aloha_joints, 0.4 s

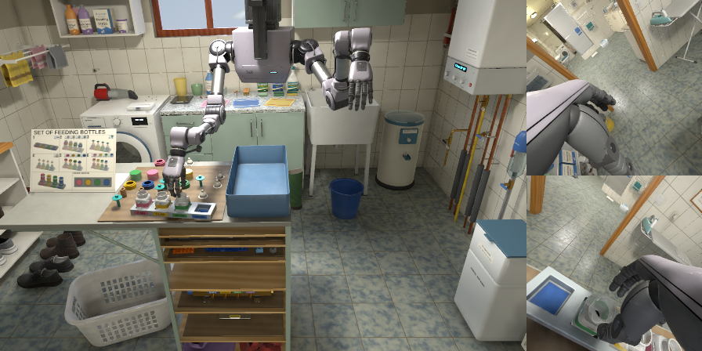R joints 38 -3 60 -4 -60 2, 692 -239 115, 0 0 -100, 100 0 0, 53, tips 15 13 124, 24 81 126, 5 80 126, -12 41 60, -28 39 54. L joints 57 27 95 27 -114 3, 593 425 471, 0 0 -100, -100 0 0, 96, tips 15 12 123, 26 -105 124, 5 -106 125, -16 -106 122, -40 -102 103. Torso joints 788. Base. Camera 1891 352 851, -87 -17 -47, -18 98 -3
[0.988, 0.463, 1.663, 0.480, -1.995, 0.045, 1.00, 0.015, 0.012, 0.123, 0.026, -0.105, 0.124, 0.005, -0.106, 0.125, -0.016, -0.106, 0.122, -0.040, -0.102, 0.103, 0.660, -0.061, 1.041, -0.073, -1.052, 0.038, 0.55, 0.015, 0.013, 0.124, 0.024, 0.081, 0.126, 0.005, 0.080, 0.126, -0.012, 0.041, 0.060, -0.028, 0.039, 0.054, 0.788, 0.000, 0.000, 0.000]

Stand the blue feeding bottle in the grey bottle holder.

[0.989, 0.462, 1.662, 0.479, -1.995, 0.045, 1.00, 0.015, 0.012, 0.123, 0.026, -0.105, 0.124, 0.005, -0.106, 0.125, -0.016, -0.106, 0.122, -0.040, -0.102, 0.103, 0.420, -0.018, 1.510, -0.130, -1.292, 0.173, 0.58, 0.015, 0.012, 0.124, 0.024, 0.083, 0.126, 0.005, 0.082, 0.126, -0.011, 0.040, 0.066, -0.027, 0.038, 0.059, 0.788, 0.000, 0.000, 0.000]
